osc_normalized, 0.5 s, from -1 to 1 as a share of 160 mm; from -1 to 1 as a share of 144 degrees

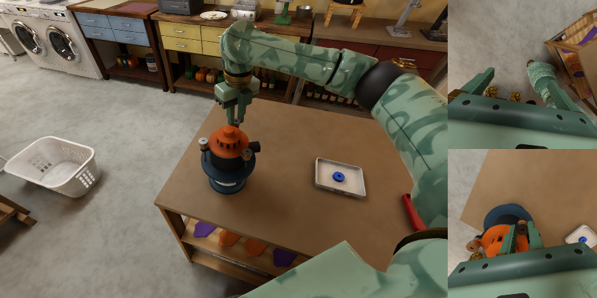R 519 -236 204, 0 -1 -100, 15 -99 1, 23. L 405 402 357, 0 0 -100, 0 -100 0, 110. Base. Head -23 48. Camera 123 -31 573, 61 -26 -75, -39 -92 0

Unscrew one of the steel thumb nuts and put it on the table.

[-0.003, -0.001, 0.001, 0.001, 0.001, 0.142, 0.38, 0.000, 0.000, 0.000, 0.000, 0.000, 0.000, -1.00, 0.000, 0.000, 0.000, 0.000, 0.000]
